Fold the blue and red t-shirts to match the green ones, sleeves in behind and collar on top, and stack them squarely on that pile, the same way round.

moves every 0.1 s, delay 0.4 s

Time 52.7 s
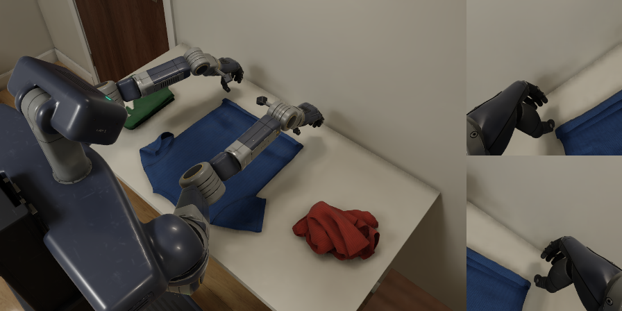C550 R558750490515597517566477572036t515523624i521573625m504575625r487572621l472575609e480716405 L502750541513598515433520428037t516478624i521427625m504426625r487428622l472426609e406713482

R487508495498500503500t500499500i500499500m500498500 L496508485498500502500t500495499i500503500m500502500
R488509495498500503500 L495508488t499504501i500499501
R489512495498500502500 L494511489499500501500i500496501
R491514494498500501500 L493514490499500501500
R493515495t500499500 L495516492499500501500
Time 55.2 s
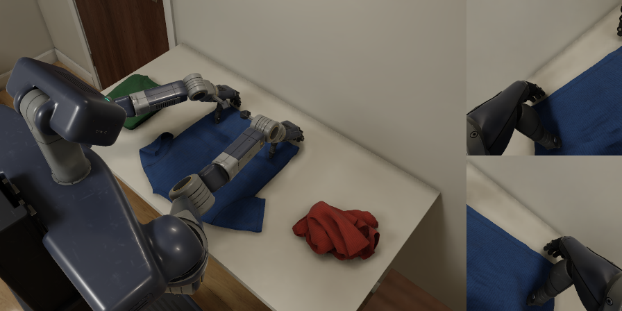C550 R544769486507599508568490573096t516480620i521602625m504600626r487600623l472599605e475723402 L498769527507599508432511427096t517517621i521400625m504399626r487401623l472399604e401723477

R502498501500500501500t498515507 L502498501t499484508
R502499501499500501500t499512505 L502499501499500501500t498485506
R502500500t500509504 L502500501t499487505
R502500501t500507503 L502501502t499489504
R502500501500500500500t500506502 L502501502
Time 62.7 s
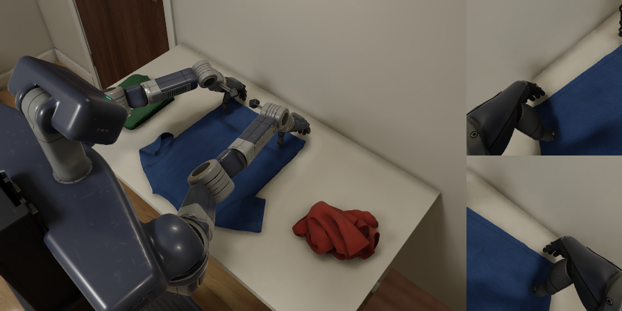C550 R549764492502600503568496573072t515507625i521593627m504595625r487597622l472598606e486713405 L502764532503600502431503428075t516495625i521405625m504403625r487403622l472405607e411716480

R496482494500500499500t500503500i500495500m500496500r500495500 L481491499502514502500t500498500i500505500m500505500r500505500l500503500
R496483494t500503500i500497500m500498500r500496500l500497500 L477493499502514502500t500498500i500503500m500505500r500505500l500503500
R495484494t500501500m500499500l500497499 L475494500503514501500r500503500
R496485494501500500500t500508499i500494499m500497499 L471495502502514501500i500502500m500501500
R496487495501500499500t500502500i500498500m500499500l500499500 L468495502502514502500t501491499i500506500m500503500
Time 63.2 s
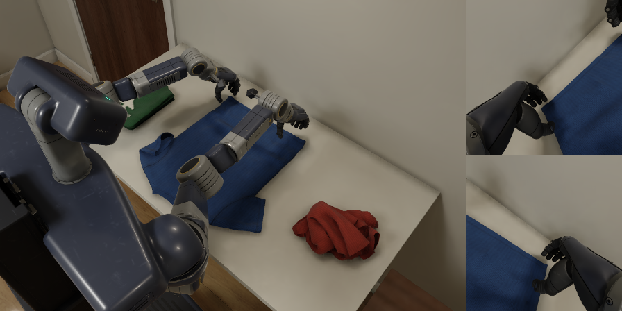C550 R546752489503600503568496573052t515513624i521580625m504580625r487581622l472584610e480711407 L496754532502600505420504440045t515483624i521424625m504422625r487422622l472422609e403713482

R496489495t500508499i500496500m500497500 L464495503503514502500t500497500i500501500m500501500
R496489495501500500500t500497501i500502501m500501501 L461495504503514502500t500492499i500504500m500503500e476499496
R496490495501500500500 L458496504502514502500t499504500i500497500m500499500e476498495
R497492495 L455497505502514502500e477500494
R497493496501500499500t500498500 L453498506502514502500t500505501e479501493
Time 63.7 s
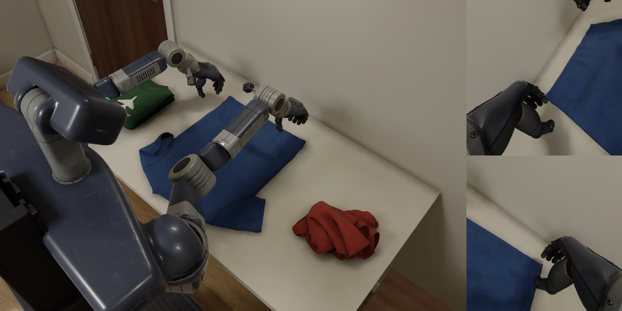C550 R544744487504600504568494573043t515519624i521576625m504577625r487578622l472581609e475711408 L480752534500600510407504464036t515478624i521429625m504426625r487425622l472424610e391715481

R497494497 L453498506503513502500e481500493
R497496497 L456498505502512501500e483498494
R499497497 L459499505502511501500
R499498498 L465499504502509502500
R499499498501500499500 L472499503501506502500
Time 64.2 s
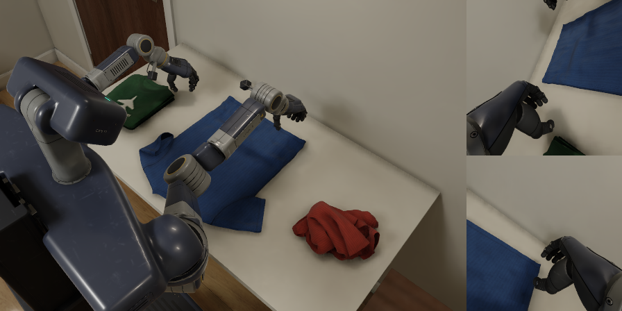C550 R542740486505600506568492573046t515516625i521577626m504578626r487578622l472581609e472711408 L455750538501599514401502490039t515480624i521426625m504426625r487425622l472424610e377715477

L484499501500503501500
R500499498500500500500
L500499499
hold
hold
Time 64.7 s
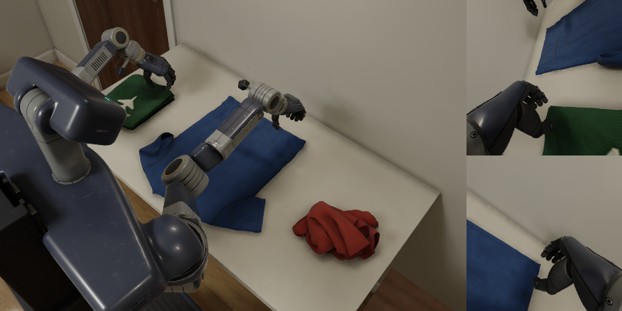C550 R541739485506600506568491573047t515516625i521577626m504578626r487578622l472581609e471712407 L436750541501599517400500506040t515480625i521426625m504426625r487425622l472424610e369714474

R499498499
R499495499501500500500
R500491500502500500500
R500488502503500499500e504500500
R498484503503500499500e506502499
R497481503504500499500e507503499
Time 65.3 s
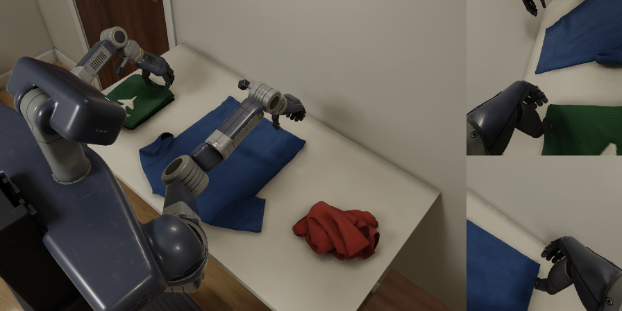C550 R541739485506600506568492573047t515516625i521577626m504578626r487578622l472581609e471711407 L435750541501599517400500507040t515480625i521426625m504426625r487425622l472424610e369714474

R496477504505499499500e508503499
R493474505505498499500e510502499
R489472506505498499500e510502499
R485472506505497499500e511503499
R481472506505495499500e513504498
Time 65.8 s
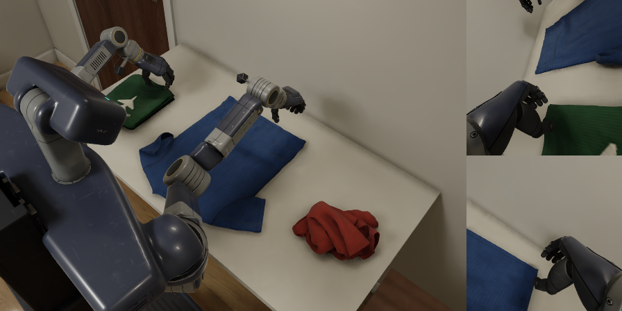C550 R541731487507599512568487572047t515516625i521577626m504578626r487578622l472581609e472712407 L435750541501599517400500507040t515480625i521426625m504426625r487425622l472424610e369714474

R477472507505494499500e512502498
R472475506504493499500e512502498
R466477505504492499500e513503498
R462480505503490499500e515503497
R458480505503487497500e516501497
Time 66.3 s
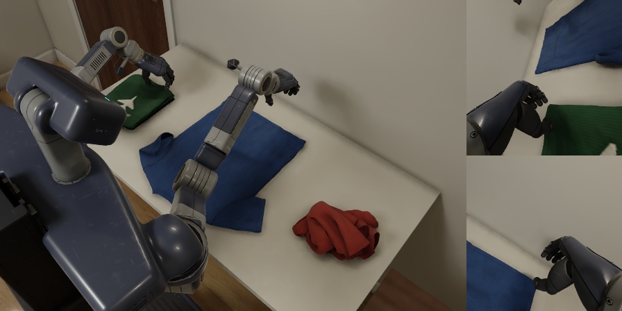C550 R534716492509597521563478574047t515516625i521577626m504578626r487578622l472581609e477714406 L435750541501599517400500507040t515480625i521426625m504426625r487425622l472424610e369714474

R453481505504483495500e516501497
R447483504504479493500e517501496
R442488502504476492500e518501496
R439495498502474492500e517500496
R437504492500474493500e518500495
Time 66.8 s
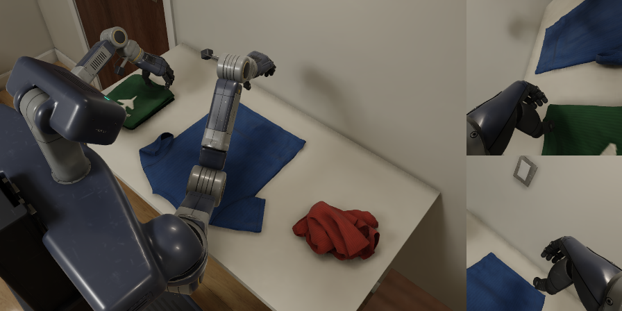C550 R514704497508595529548471583047t515516625i521577626m504578626r487578622l472581609e485716404 L435750541501599517400500507040t515480625i521426625m504426625r487425622l472424610e369714474

R436511486499474494500e518500494
R438520480496474494500e516500494
R441527475494474494500e515500494
R445532470493475495500e514500494
R451535466492477496500e513499495
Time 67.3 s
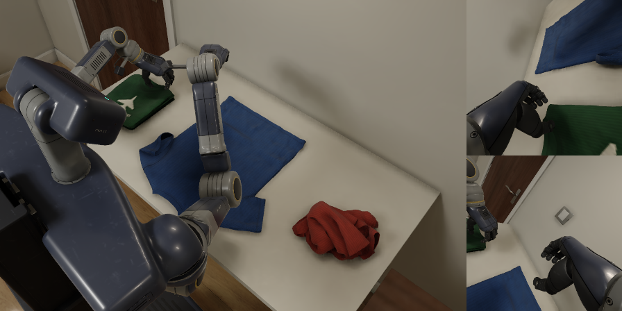C550 R482700497507593536503463593047t515516625i521577626m504578626r487578622l472581609e494717402 L435750541501599517400500507040t515480625i521426625m504426625r487425622l472424610e369714474

R457536464491479497500e512499495
R463535462491480498500e511499495
R469533461490482498500e510499495
R474531462490484498500e508498497
R479527465491486499500e507499497
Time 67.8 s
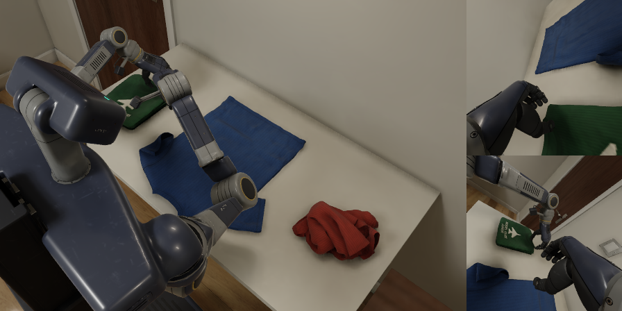C550 R450716483502596527456477587047t515516625i521577626m504578626r487578622l472581609e502717398 L435750541501599517400500507040t515480625i521426625m504426625r487425622l472424610e369714474

R484523469492488500500e506499497
R488518473493491500500e505499497
R492514479494494500500e503500498
R494510485496495500500e502500499
R497505491498497500500e501500500
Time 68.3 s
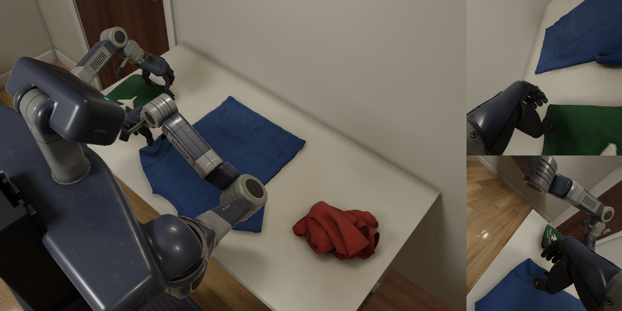C550 R433735462501600509429494570047t515516625i521577626m504578626r487578622l472581609e508716396 L435750541501599517400500507040t515480625i521426625m504426625r487425622l472424610e369714474

Re501500500
R500499498
hold
hold
hold
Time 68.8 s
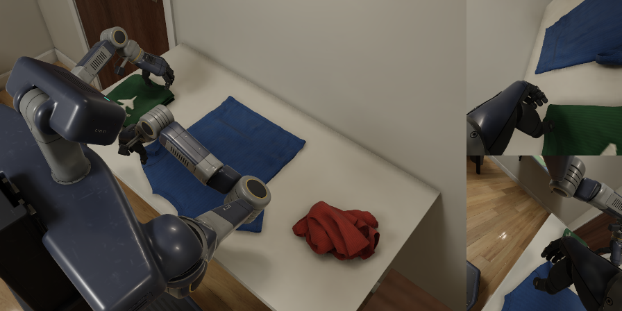C550 R428743452500600500421500562047t515516625i521577626m504578626r487578622l472580609e510716395 L435750541501599517400500507040t515480625i521426625m504426625r487425622l472424610e369714474

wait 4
R500500499 B499502497
B498507488
B496515475
B493524463
B491531452
B491537443
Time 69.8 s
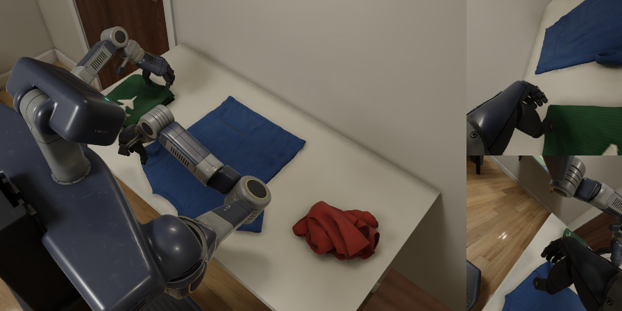C550 R429743452500600500422500562047t515516625i521577626m504578626r487578622l472580609e509716395 L436750541501599517400500507040t515480625i521426625m504426625r487425622l472424610e369714475

B490541435
B489544430
B489546427
R500499498 B489546426
B489545428
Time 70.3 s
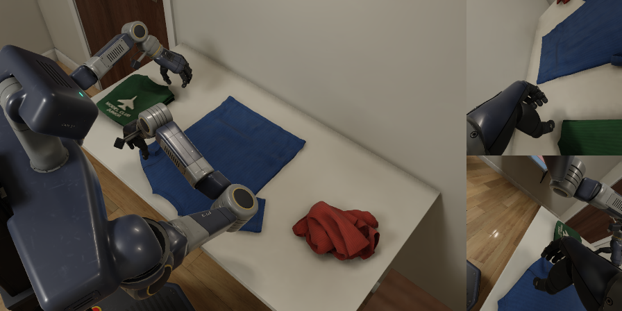C550 R430742459500600500434500575047t515516625i521577626m504578626r487578622l472581609e501716389 L454750545504599516403500525040t515480625i521426625m504426625r487425622l472424610e375714489

B490543432
B491539438
B491533447
B493527457
B495520468
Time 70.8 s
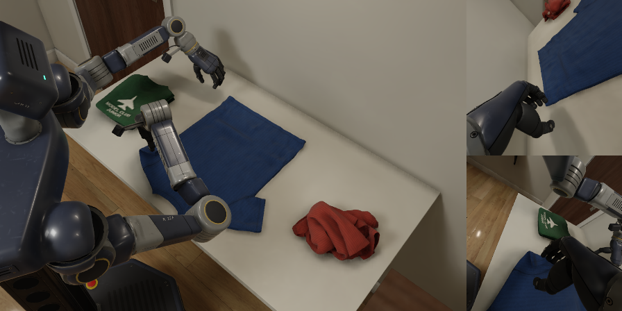C550 R437742468500600500457500590047t515516625i521577626m504578626r487578622l472580609e485716381 L483750545508599515414500551040t515480625i521426625m504426625r487425622l472424610e391714513

L499498498 B496512481
B498504493
hold
hold
hold
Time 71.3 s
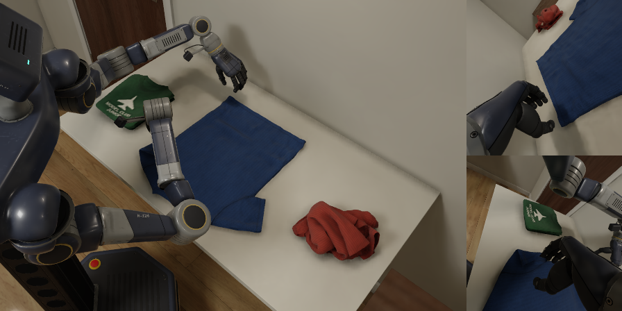C550 R442743473500600500473500596047t515516625i521577626m504578626r487578622l472580609e473716378 L500750540511599513424500565040t515480625i521426625m504426625r487425622l472424610e406714526

hold
hold
hold
hold
R499500499
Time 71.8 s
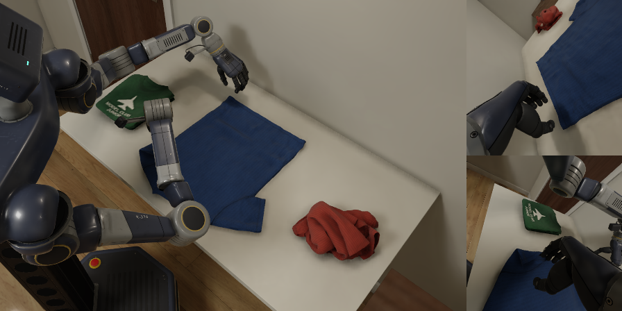C550 R442742473500600500474500597047t515516625i521577626m504578626r487578622l472580609e472716378 L501750540511599513424500565040t515480625i521426625m504426625r487425622l472424610e407714527

R496502502500498500500 L499500500
R493505506500496500500 L498501501499500501500
R490507509500495500500 L498503501498501501500
R489509510500494500500 L498504502498501501500
R488511511500492499500 L497505501498501502500
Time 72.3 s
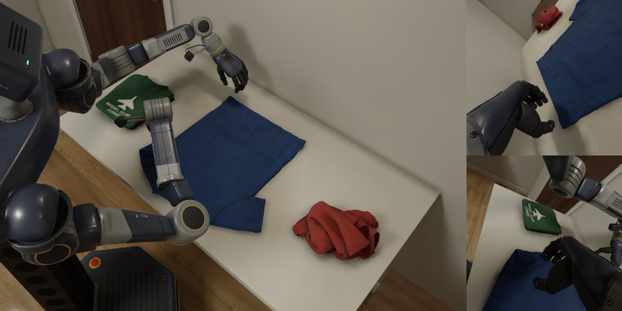C550 R442743473500600500474500596047t515516625i521577626m504578626r487578622l472580609e472716378 L501750540511599513424500565040t515480625i521426625m504426625r487425622l472424610e407714527

R488512511500491499500 L497506501498501502500
R489513511500491500500 L498508502498501502500
R490514509500492500500 L498509502
R492515507500492500500 L498510501499501502500
R493515506500491500500 L498510500498501502500
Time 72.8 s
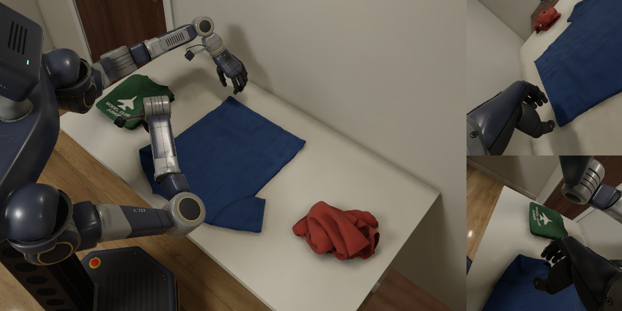C550 R436748479501600499462501592047t515516625i521577626m504578626r487578622l472581609e469717384 L500753541508599509425500566040t515480625i521426625m504426625r487425622l472424610e409714527

R495516504500491500500 L499510500498501502500
R497516501500492500500 L499511500498501502500
R498517500 L500513499
R499517499 L499514499
R499517499e498504499 L499513499
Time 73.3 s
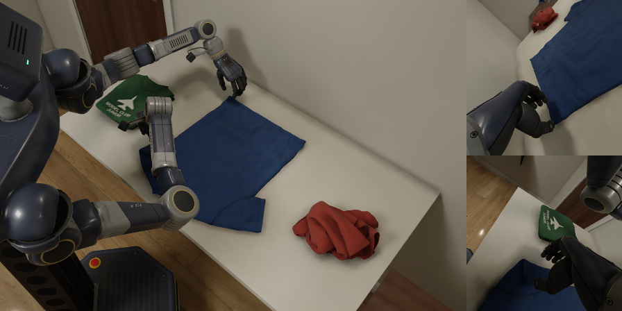C550 R432757484501600499447502585047t515516625i521577626m504578626r487578622l472581609e465719390 L499759542505600505426500568040t515480625i521426625m504426625r487425622l472424610e411715526

R499515499 L499512499
R500512499 L499512499
R499510498 L499509499
R499506499 L499504499
R499503499
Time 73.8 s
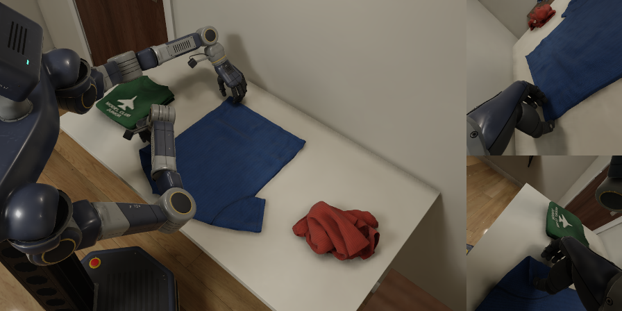C550 R431766485501600498442502582047t515516625i521577626m504578626r487578622l472580609e463722390 L499766543503600504427500568040t515480625i521426625m504426625r487425622l472424610e414717524

R500503499500499500500
R500503499t501500500
Rt501500500 Li501499501m500500501
Rt501504500i500494500m500495500r500495500l500497500 L499502499t500495500i500502501m500504501r500504500l500503500
R501503498t501505500l500496500 Lt500494500i500504501r500505500l500504500
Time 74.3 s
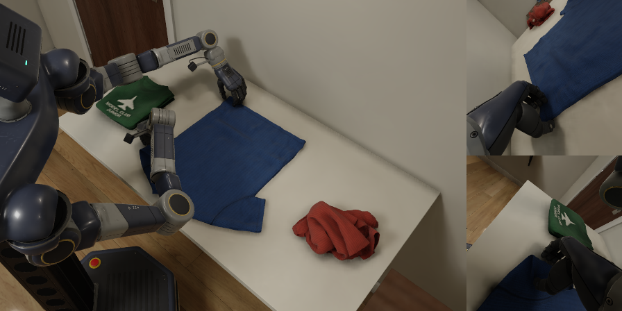C550 R431769485501600499442502582047t514516624i521577626m504578626r487578622l472581609e462723390 L499769543504600504427500568039t515480625i521427625m504426625r487425622l472424610e414718523

R501503497i500493499m500495499r500494500 L500503498t500494500i500505500m500506500r500505500
R501503496i500493500m500495500r500494500l500496500 L500503498t500495500i500506500m500506500r500505500l500504500
R501503496t500504500i500494500m500495500r500494500l500496500 L500503498t500495500i500506500m500506500r500505500l500504500
R501503496t500504500i500495500m500496500r500494500l500496500 L500503498t500495500i500506500m500506500r500505500l500505500
R501503496i500493500m500495500r500494500l500496500 L500503498t500495500i500506500m500506500r500505500l500505500
R502503496t500503501m500495500r500494500l500495500 L500503498t500495500i500506500m500506500r500505500l500506500
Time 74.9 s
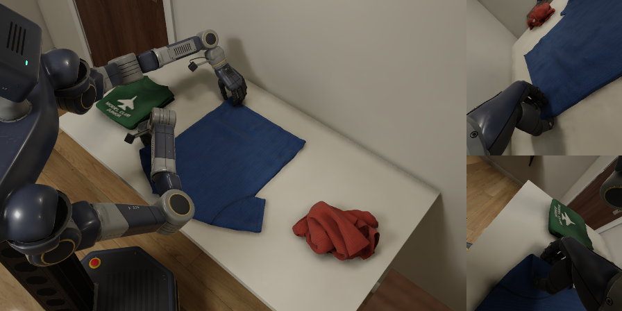C550 R432769484501600498442502581040t515518624i521571626m504573625r487573622l472577609e462723390 L500769542504600504427501568030t515475625i521430626m504430626r487430622l472427610e415718523

R502503496t500503501i500494500m500495500r500494499l501495500 L500503498t500495500i500506500m500506500r500505500l500506500
R501503496t500503500i500493499m500495500r500494499l501494500 L500503498t500495500i500507500m500506500r500505500l500506500
R501503496t500505500i500493499m500495500r500494500l500494500 L500503498t500495499i500507499m500507499r500505500l500506500
R502503496t500505500i500494500m500495500l500494500 L500503498t500494499i500507499m500507499r500505500l500506500
R502503496i500495500m500495500r500495500l500494500 L500503498t500495500i500506500m500506500r500505500l501506500
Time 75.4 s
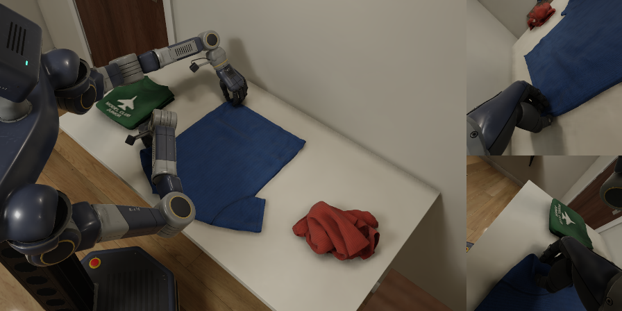C550 R433769483501600499442502581025t515524624i521562626m504566625r487564622l472571609e463724389 L501769541504600504427501568015t515468625i521438626m504439626r487437622l472434610e415718523

R501503496t500504500i500495500m500495500r500494500l500494500 L500503498i500505500m500506500r500506500l501506500
R501503496t500504500i500493499m500495500r500494500l500494500 L500503498t500498499i500506499m500506499r500506500l500506500
R502503496t500505500m500495499r500494500l500494500 L501503498t500489497i500506498r500506500l500506499
R502503496t500505500m500494499r500495500l500494500 L501503497t502474490i499513495m501507496e501498501
Rt500505500i500498499m500495500l500494500 Lt504462483i498518492m501509495
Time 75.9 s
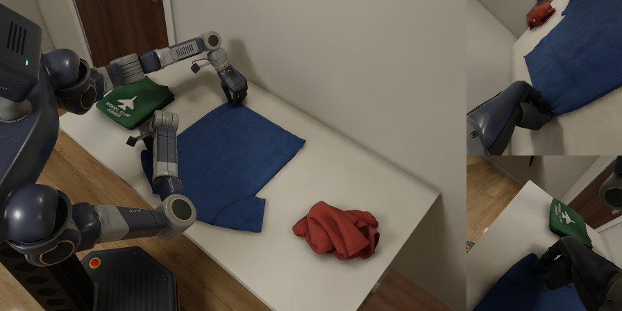C550 R434769482501600499442502581011t515530624i521554626m504558625r487556622l472562610e463724387 L502769540504600504427500568002t515464625i521447626m504447626r487445622l472444610e416718523

Rt500500499m500495500l500495500 Lt504460480i498520490m501510494
Rt500502499
Rt501516495i499491496m500496497 Lt504460480
Rt503529490i498485494m500494496 L499503499i498522489
Rt505538482i498480490m501491494
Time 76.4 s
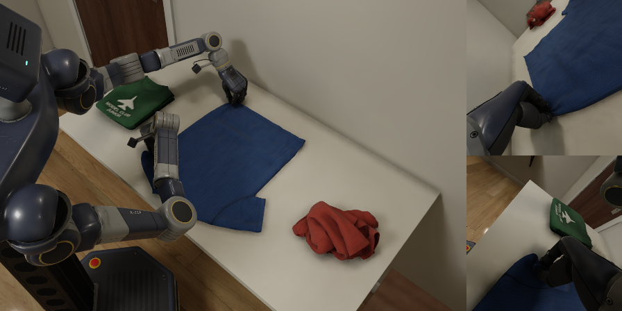C550 R434769481501600499442501581003t515534625i521551626m504552626r487548622l472552610e464725386 L502769540504600504427500568000t516464626i521450626m504450626r487453622l472451609e416718523

Rt505537483
hold
hold
hold
R499500498 L499501499
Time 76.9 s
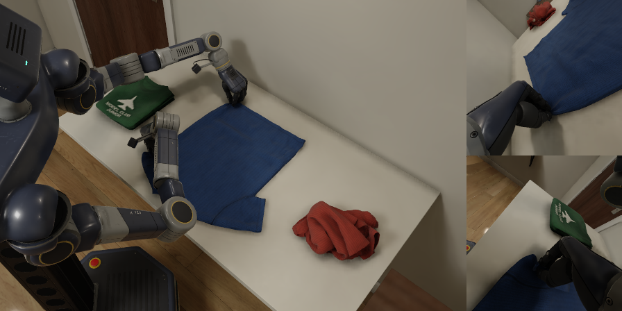C550 R435769481501600499442502581000t515535624i523549625m504551625r487547622l472549610e464725386 L502769539504600504427500568000t516462625i521448626m503454624r487453622l472451609e416717523

R500496498 L499499498
R500493498 L500497498
R500490497 L500495498
R501489497 L500493497
R502488497 L500492497m502506497
R502487496 L501492498
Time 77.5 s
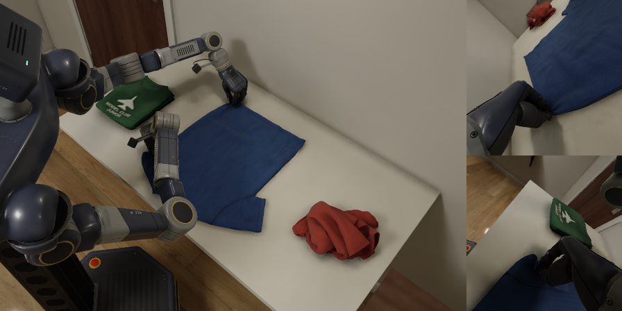C550 R435768480501600499442502581000t515536624i521551626m506551626r487547622l472549610e464725386 L503769539503600504427500568000t516462625i521448626m503455623r487453622l472451609e416717523

R503487495 L501492498
R504487494500499500500e506492498 L502491496m501507496
R505486494 L502491496
R506486492500499500500 L503491495
R507487491 L504491495
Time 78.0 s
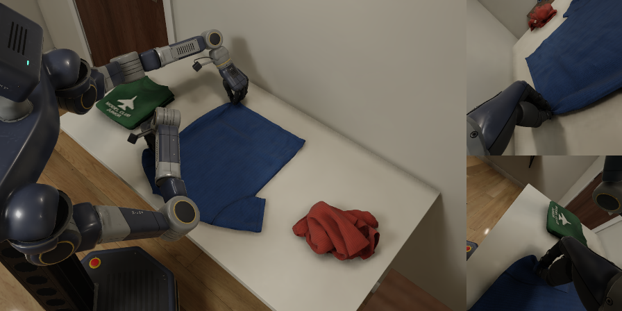C550 R436763479501600499442502581000t515536624i521551626m506551626r487547622l472549610e465723385 L503766539503600504427500568000t516460625i521447626m504454624r487453622l472451609e416717524

R509488490500499500500 L504492494
R510490489 L504493494
R509491489500499500500 L505494494
R510492489 L506494493
R510492489500499500500 L506494493
